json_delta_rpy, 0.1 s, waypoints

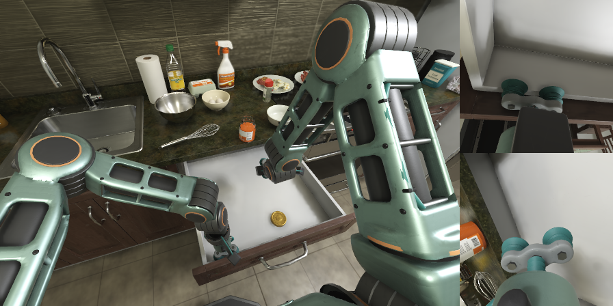R 527 -294 151, 63 -15 -76, -76 6 -65, 40. L 301 -71 79, -24 -14 -96, 1 -99 14, 40. Camera 128 -25 704, 67 -21 -71, -30 -95 0

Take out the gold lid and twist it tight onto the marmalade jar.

{"right": {"position": {"x": -48.9, "y": -5.6, "z": -24.2}, "rotation": {"roll": 3.4, "pitch": 17.4, "yaw": 3.0}}, "left": {"position": {"x": -0.4, "y": -0.6, "z": 0.2}, "rotation": {"roll": -0.1, "pitch": 0.0, "yaw": -0.1}}}
